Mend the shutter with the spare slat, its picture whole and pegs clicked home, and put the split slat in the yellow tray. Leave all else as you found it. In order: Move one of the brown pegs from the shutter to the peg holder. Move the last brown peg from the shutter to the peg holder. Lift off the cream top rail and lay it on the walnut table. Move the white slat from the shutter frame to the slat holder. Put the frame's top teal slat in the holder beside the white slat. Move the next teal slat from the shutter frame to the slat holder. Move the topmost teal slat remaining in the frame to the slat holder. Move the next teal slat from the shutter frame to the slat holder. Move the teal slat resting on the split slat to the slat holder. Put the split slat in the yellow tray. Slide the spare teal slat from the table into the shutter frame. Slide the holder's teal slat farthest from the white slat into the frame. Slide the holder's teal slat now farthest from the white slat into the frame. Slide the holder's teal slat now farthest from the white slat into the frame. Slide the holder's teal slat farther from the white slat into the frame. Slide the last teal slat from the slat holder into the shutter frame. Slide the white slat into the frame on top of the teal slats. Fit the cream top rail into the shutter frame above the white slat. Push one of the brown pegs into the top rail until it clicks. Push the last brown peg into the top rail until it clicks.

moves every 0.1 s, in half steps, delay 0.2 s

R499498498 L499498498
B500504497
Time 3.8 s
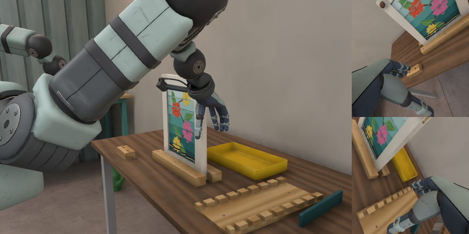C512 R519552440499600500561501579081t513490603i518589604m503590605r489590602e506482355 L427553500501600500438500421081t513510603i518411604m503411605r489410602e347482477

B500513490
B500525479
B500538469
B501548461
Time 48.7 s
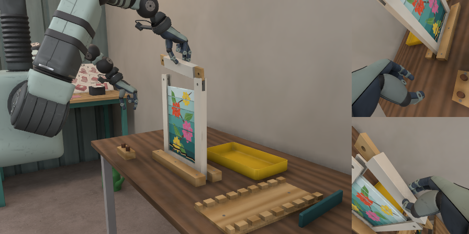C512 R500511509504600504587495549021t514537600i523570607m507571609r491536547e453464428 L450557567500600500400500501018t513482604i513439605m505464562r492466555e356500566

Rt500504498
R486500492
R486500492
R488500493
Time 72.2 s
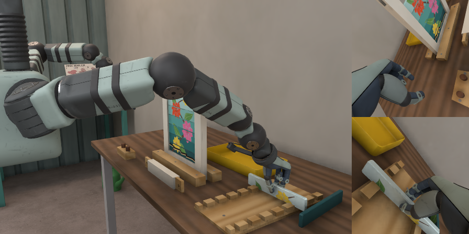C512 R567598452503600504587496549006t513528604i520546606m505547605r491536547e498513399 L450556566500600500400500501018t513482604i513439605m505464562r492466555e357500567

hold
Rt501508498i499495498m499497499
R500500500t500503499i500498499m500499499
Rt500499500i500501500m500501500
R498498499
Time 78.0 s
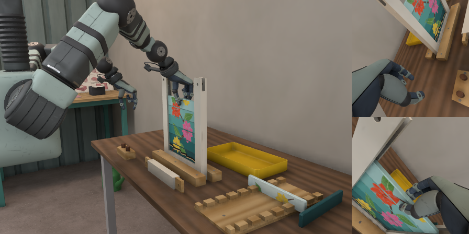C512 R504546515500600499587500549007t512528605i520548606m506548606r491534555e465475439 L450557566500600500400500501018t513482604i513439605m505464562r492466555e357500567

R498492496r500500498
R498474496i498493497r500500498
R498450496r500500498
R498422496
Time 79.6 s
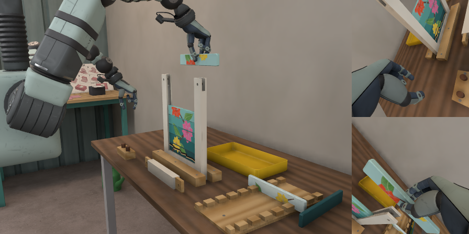C512 R519508494499600500587501549006t512530604i520548605m505548605r491536547e460465423 L450556566500600500400500501018t513482604i513439605m505464562r492466555e357499567

R559500409
R559504409
R558512411
R557530415
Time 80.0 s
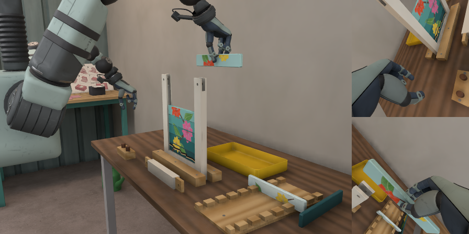C512 R531508475500600500587500550006t512530604i520548605m505548605r491536547e464467410 L450556566500600500400500501018t513482604i513439605m505464562r492466555e357500567

R554548423
R546570440
R539586454
R528596468
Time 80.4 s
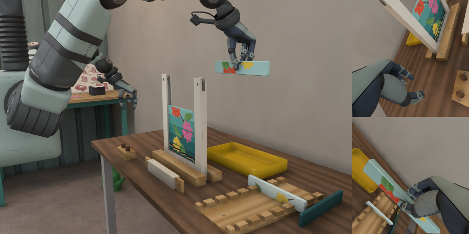C512 R544514457500600500587500550006t512530604i520547605m505548605r491536547e469470399 L450556566500600500400500501018t513482604i513439605m505464562r492466555e357500567

R523600479
R518602486e538546478
R517604487
R517604487
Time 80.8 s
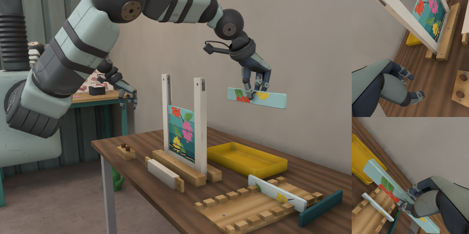C512 R551534450500600500587500550006t512530604i520547605m505548605r491536547e476478392 L450556566500600500400500501018t513482604i513439605m505464562r492466555e357500567

R517604487
R517604487
R515602489
R511600491
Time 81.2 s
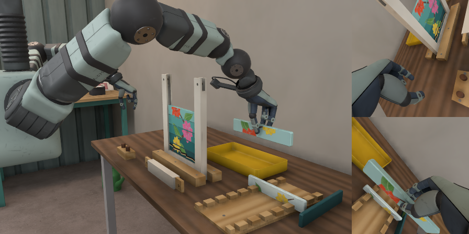C512 R555557448500600500587500549006t512530604i520547605m505548605r491536547e484488389 L450556566500600500400500501018t513482604i513439605m505464562r492466555e357500567

R508594496
R504574498
R500550500
R498524499
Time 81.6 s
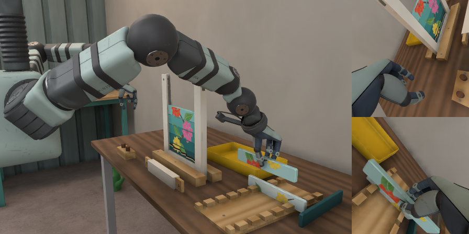C512 R558579446499600500587500549006t512530604i520547605m505548605r491536547e490498391 L450556566500600500400500501018t513482604i513439605m505464562r492466555e357500567

hold
R498498499
hold
hold
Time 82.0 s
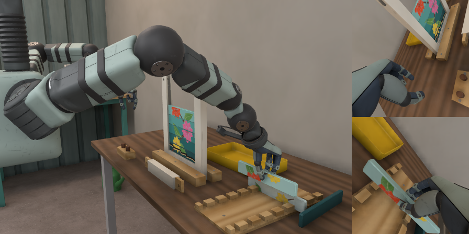C512 R558586446500600501587500549006t512530604i520547605m505548605r491536547e492501392 L450556566500600500400500501018t513482604i513439605m505464562r492466555e357500567

hold
R497498500
hold
Rt500511496
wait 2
R500520497
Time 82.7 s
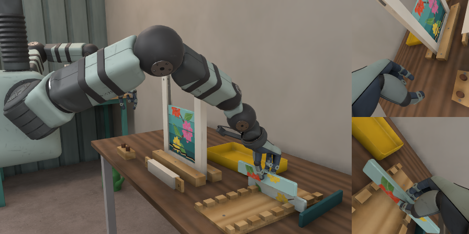C512 R558586447500600501587500549006t512530604i520547605m505548605r491536547e492501392 L450556566500600500400500501018t513482604i513439605m505464562r492466555e357500567

R500540497501502498500e512530501
R500548497
R500542497503502500500
R500536497
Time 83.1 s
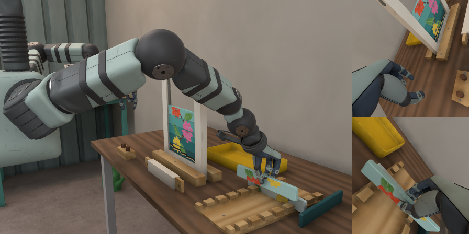C512 R558590446500600501587500549006t511530604i520547605m505548605r491536547e493504392 L450556566500600500400500501018t513482604i513439605m505464562r492466555e357500567

R498530499
R497518498
hold
Rt503511497
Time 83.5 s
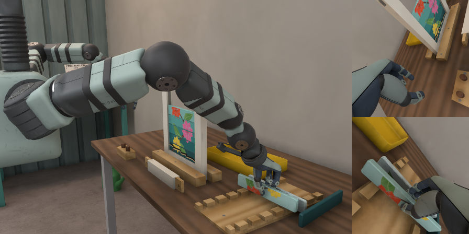C512 R558598447500600502588499548005t511530604i520547605m505548605r491536547e495508393 L450556566500600500400500501018t513482604i513439605m505464562r492466555e357500567

hold
R498504496
R498494496
R497480498
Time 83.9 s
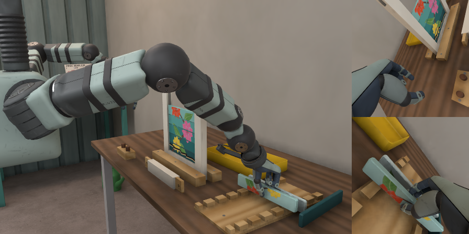C512 R558598447500600502588499548006t511529604i520547605m505548605r491536547e495509393 L450556566500600500400500501018t513482604i513439605m505464562r492466555e357500567

R498470499
R497470498
R497482498
hold
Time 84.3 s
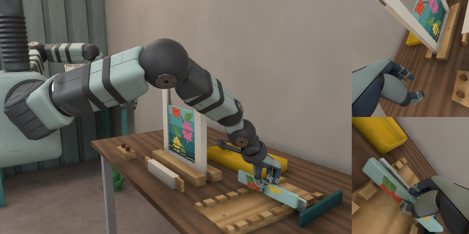C512 R558594446500600502588499548006t511529604i520547605m505548605r491536547e494507392 L450556566500600500400500501018t513482604i513439605m505464562r492466555e357500566

hold
hold
R499506502501506498500t503512496i499493498m500495497
R499514502502510497500
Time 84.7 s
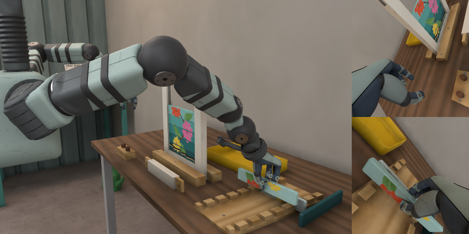C512 R558593446500600502588499548006t511529604i520547605m505548605r491536547e494506392 L450556566500600500400500501018t513482604i513439605m505464562r492466555e357500567

R497522500
R498526499
R498526499
R498522499
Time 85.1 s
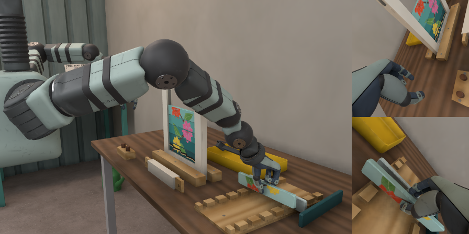C512 R558597447501600503590498544006t511529604i520547606m505548604r491536547e495507392 L450556566500600500400500501018t513482604i513439605m505464562r492466555e357500567

R498512499
hold
hold
R498500499t503509498i498495498m500496499
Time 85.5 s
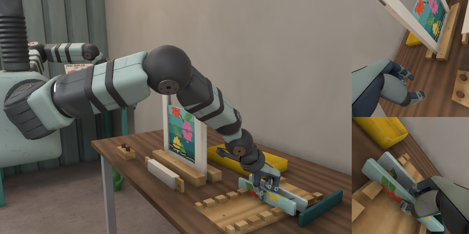C512 R558601447501600503590497544006t511529604i520547606m505548604r491536547e496510394 L450556566500600500400500501018t513482604i513439605m505464562r492466555e357500567

R498502499t501503499i499498499m500499499
R498500499t500499500i500501500m500501500
R498496499
R497494498i500501500m500501500
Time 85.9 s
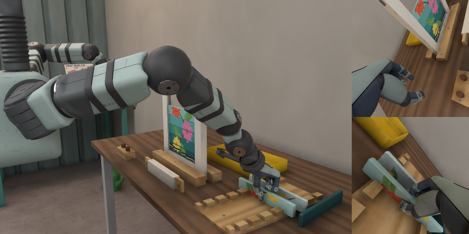C512 R558601447501600503590498544007t511528605i520547606m505548605r491536547e496510394 L450556566500600500400500501018t513482604i513439605m505464562r492466555e357500567

R497490498t500499500i500501500m500501500
R495472496t500497500i500503500m500503500
R491450499t501493500i500508500m500507500r500499502
R475430504t501495500r500499504
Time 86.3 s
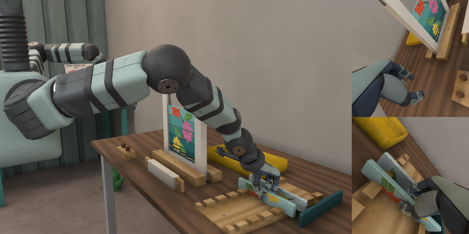C512 R558600446501600503590498544010t511527605i520549606m505550605r491536547e495509393 L450556566500600500400500501018t513482604i513439605m505464562r492466555e357500567

R455420511t501498500m500504501r500498505
R430428521497498500500r500499505e474454478
R413444528497496500500r500499504e476458485
R406452530499496502500r500500503e475458494
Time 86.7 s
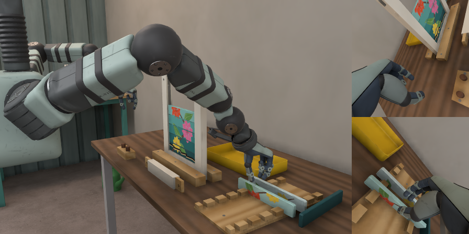C512 R551585448502600503590497544022t512522605i520556606m505556605r491534551e491501389 L450556566500600500400500501018t513482604i513439605m505464562r492466555e357500567

R405454532499496502500e473456503
R403454531499496502500e474456508
R405452532497496500500e474454516
R408452537
